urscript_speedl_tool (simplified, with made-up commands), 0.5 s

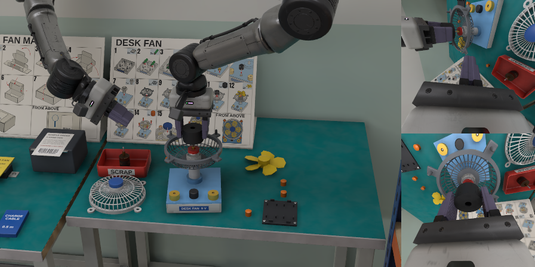R -36 697 1246, 0 100 0, -99 0 14, 49. L -197 682 1285, 82 54 -19, -53 84 12, 0. Base. Camera 873, -1 49 87, 100 3 0

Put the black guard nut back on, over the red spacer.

right: speedl(in_tool([0.003, 0.001, 0.067, -0.02, 0.01, 0.00]), a=5)
right: rq_move(148)
left: speedl(in_tool([0.001, 0.001, -0.001, 0.00, 0.00, 0.00]), a=5)
left: rq_move(255)
set_base([0.000, 0.000, 0.000])
